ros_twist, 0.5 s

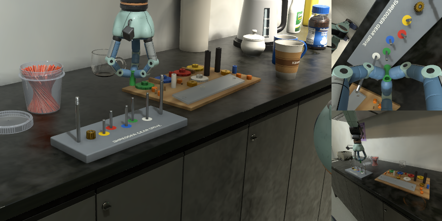R 353 360 125, 0 1 -100, 97 25 0, 9, tips 0 -12 132, 11 6 132, -11 6 132. Base. Camera -505 1048 447, 69 -64 -34, -67 -74 3

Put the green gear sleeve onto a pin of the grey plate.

twist: {linear: {x: 0.000, y: 0.000, z: -0.027}, angular: {x: -0.01, y: -0.01, z: 0.00}}
gripper: {position: 0.000}
thumb: {thumb_x: 0.000, thumb_y: 0.000, thumb_z: 0.000}
index: {index_x: 0.000, index_y: 0.000, index_z: 0.000}
middle: {middle_x: -0.002, middle_y: -0.001, middle_z: 0.002}
cmd_vel: {linear: {x: 0.000, y: 0.000}, angular: {z: 0.000}}
